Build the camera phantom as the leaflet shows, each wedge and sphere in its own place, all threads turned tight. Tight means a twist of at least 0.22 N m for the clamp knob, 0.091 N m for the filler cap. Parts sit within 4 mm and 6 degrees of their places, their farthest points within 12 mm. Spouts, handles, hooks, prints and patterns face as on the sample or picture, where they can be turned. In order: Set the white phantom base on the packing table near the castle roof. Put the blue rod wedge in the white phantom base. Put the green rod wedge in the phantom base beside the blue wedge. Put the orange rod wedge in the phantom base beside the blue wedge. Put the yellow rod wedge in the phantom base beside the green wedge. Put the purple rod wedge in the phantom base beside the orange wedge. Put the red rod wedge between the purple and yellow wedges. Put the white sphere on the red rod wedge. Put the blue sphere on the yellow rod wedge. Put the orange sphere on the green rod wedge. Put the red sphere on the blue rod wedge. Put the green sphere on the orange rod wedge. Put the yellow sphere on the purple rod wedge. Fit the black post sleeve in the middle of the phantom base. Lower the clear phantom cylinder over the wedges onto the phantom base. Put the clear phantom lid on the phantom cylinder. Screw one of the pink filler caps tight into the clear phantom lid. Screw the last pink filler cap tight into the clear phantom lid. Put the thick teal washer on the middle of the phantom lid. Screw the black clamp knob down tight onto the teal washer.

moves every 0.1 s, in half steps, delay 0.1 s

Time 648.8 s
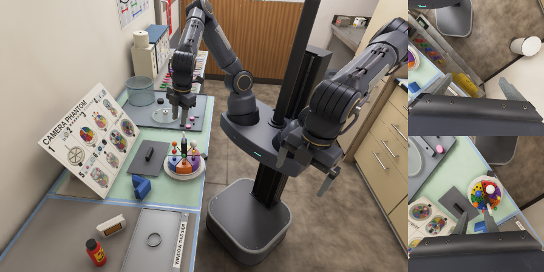C539 R480635440490599496574505433036e501553516 L566616350500600500564500423110e623543402

R439508612494512511500
R438510617494514511500
R440510615496514509500
R440508615496512509500
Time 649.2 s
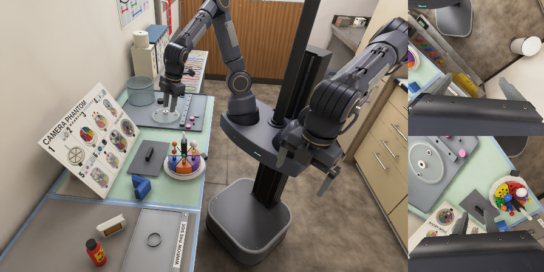C539 R467637464482598493567507426036e519546527 L566615350500600500564500423110e623543402

R438508617496512509500
R440508615494512511500
R438508617494512511500
R437506618494512511500
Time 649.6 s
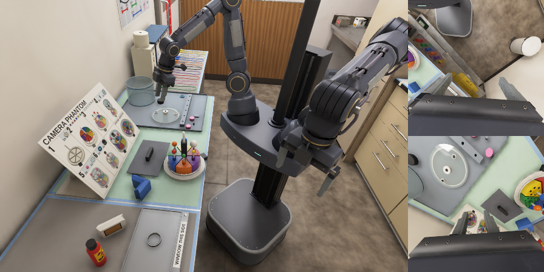C539 R452640493474596491558508419036e529544527 L566615350500600500564500423110e623543402

R440508615494512511500
R440508615494512511500
R440508615493512510500
R440508618493512510500
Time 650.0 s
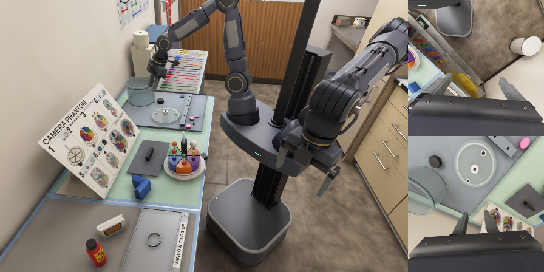C539 R440641515467594489550508414036e526545528 L566615350500600500564500423110e623543402

R440508615493512510500e458524536
R440508615493512510500e458532546
R441508616493512510500
R441508613493512510500
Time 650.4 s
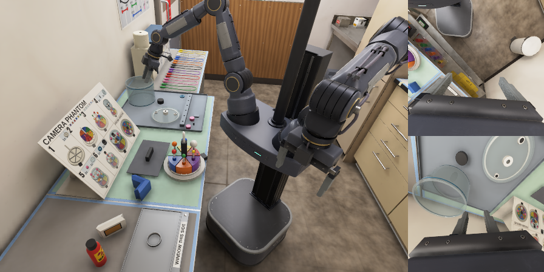C539 R427643541460591487542505409036e516550536 L566615350500600500564500423110e623543402

R441508613493512510500
R443508607493510510500
R449506597493510510500
R459504577494508508500
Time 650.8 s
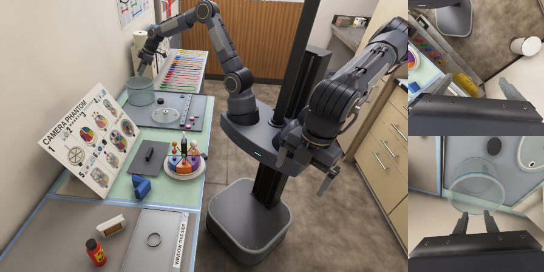C539 R414646566453587485534502406036e507561547 L566615350500600500564500423110e623543402

R471502558495506506500
R483506535496504505500
R493512515
R499518504
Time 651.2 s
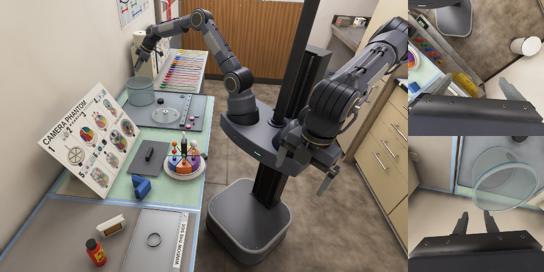C539 R406648580448584484529499404036e501572554 L566615350500600500564500423110e623543402

R502518501
R503512500500502500500
hold
R504498498
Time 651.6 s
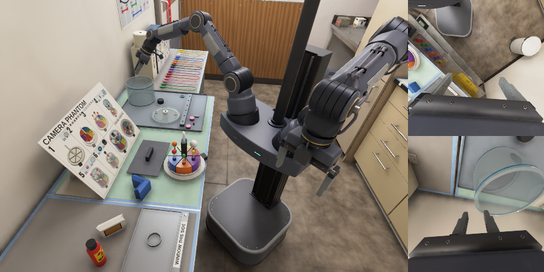C539 R406651580448584484528500404036e501573555 L566615350500600500564500423110e623543402

hold
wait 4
R504496498
hold
hold
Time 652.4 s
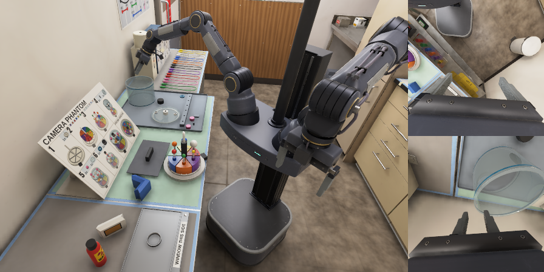C539 R406651580448584484528500404036e501573555 L566615350500600500564500423110e623543402

hold
R503508500500500500489
R506522499
R506538499
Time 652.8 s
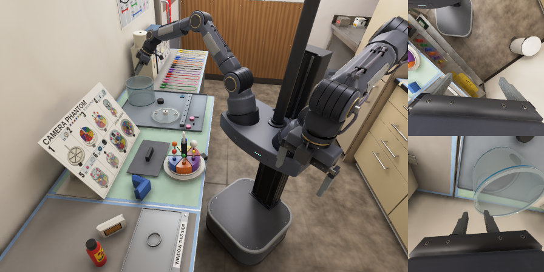C539 R406653580448584484528500404036e501573555 L566615350500600500564500423110e623543402

R504544501
R504540501
R503526500
R503510500
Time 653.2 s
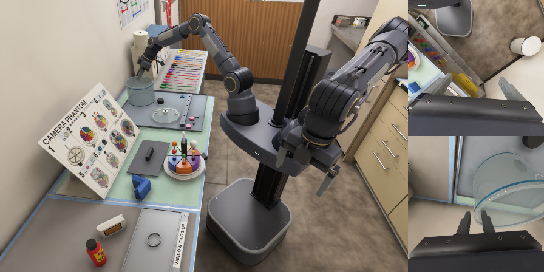C539 R407662580448584484528500404025e500576557 L566615350500600500564500423110e623543402

R504502498
hold
R503498500502500501475
hold
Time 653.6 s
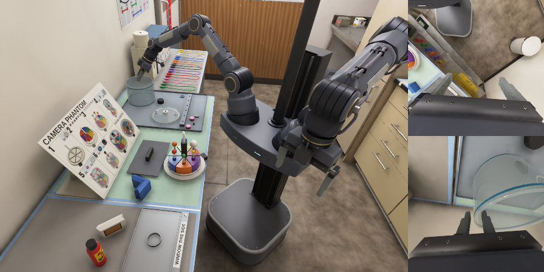C539 R407663580448584484528500404025e499577558 L566615350500600500564500423110e623543402

hold
hold
hold
R503496500
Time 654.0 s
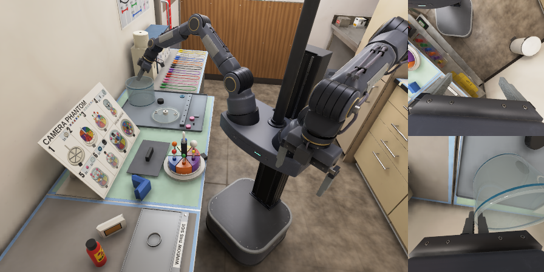C539 R407663580448584485528500404007e499577557 L566615350500600500564500423110e623543402

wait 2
R503484500
R503472500
R501456498
R505448496497498500500
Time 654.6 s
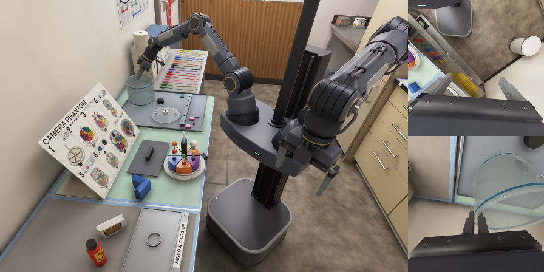C539 R407660580448584486528501404007e500576557 L566615350500600500564500423110e623543402

R511458486496498499500
R518472471
R527476448497496500500 L503500500
R538470428497494500500
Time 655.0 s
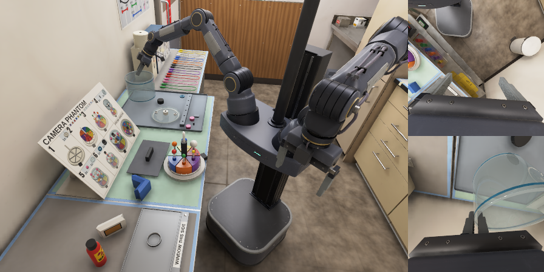C539 R409652576448584484529500404007e502570554 L566615350500600500564500423110e623543402

R546464414498492499500
R551460401498490499500
R553458397497492498500
R554460400497492498500
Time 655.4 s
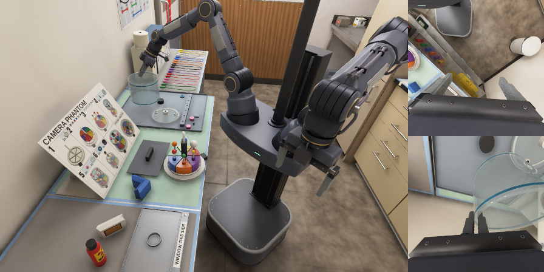C539 R418645556449584482535501406007e511558545 L566615350500600500564500423110e623543402

R555460399498490499500
R553460397498490499500
R553460402497492498500
R555458396497492498500
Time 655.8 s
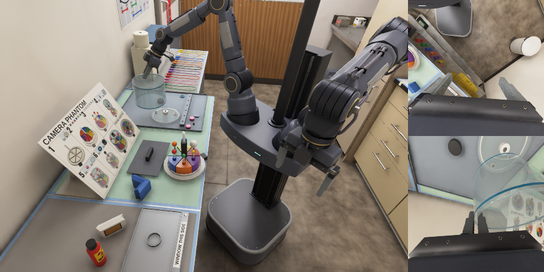C539 R430636531451584478542501409007e524546530 L566615350500600500564500423110e623543402

R553458397498492499500
R551460401497490500500
R551460401496490499500e554482456
R552460399497492498500
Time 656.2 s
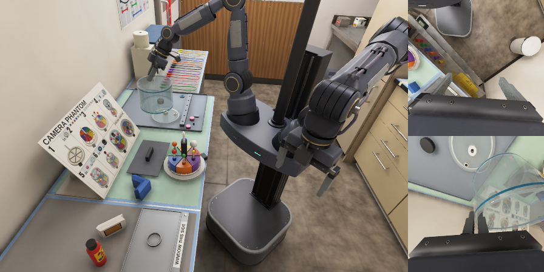C539 R440629511452584475547500412007e534541523 L566615350500600500564500423110e623543402

R553460402498492499500
R552460399497490500500
R552460399497490500500
R552460399498492499500e551500463
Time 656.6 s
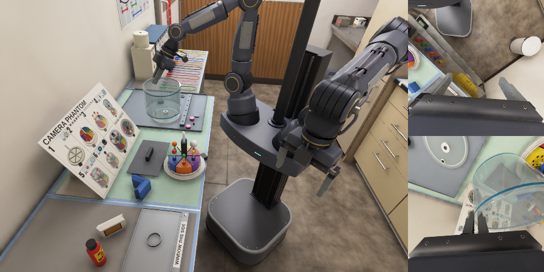C539 R451621489454584472552500415007e547539514 L566616350500600500564500423110e623543402

R552458399498492499500e549502462
R550460402497492500500e543504470
R550460402496490499500e538504474
R550460402496490499500e532506474
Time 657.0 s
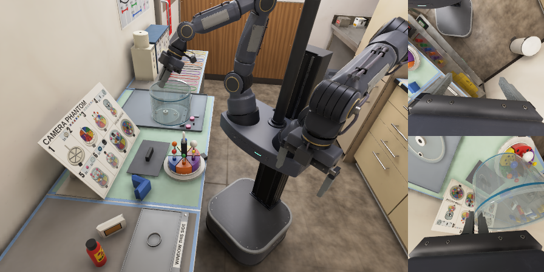C539 R463612463456584469558500419007e560539504 L566616350500600500564500423110e623543402

R547464410497492500500e528506476
R543470417497492500500
R532492442497492500500
R522518459497494500500
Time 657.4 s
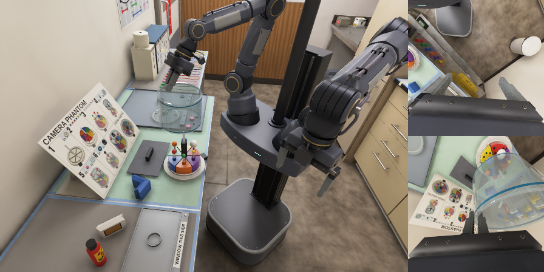C539 R471607447457584467562501422007e565540499 L566616350500600500564500423110e623543402

R511552479497494498500
R506576492497492498500
R502598501
R502606504
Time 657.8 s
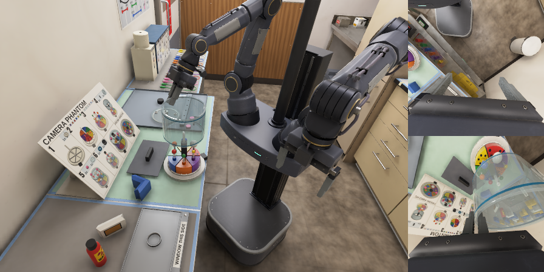C539 R473624442459584464566501425007e557539498 L566616350500600500564500423110e623543402

R502596504498498499500
R502582504
R502552504
R502530504497500498500
